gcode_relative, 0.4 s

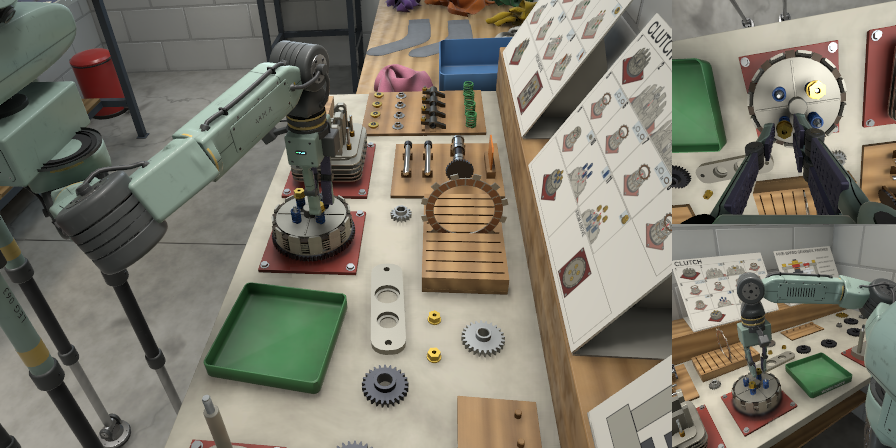R 621 77 116, 0 0 -100, 14 99 0, 23. Base. Camera 831 -716 691, -18 77 -61, 98 16 -9

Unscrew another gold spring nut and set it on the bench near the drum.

G91 G1 X0.4 Y0.2 Z-0.1 A0.2 B0.2 C-48.2 S0.2
